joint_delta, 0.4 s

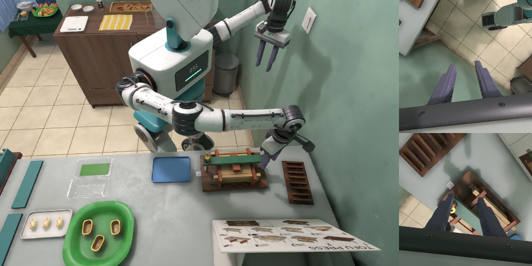R joints 108 6 -106 52 113 -90 55, 577 -62 959, -1 1 -100, -20 -98 0, 50. L joints 130 54 -90 111 125 -111 -28, 341 240 1111, 0 0 -100, -100 2 0, 41. Torso joints 299. Base. Camera 635 -567 1712, -37 47 -80, 77 64 2

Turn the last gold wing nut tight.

R528564490631505523511499 L500501500501500500500500 B500500500
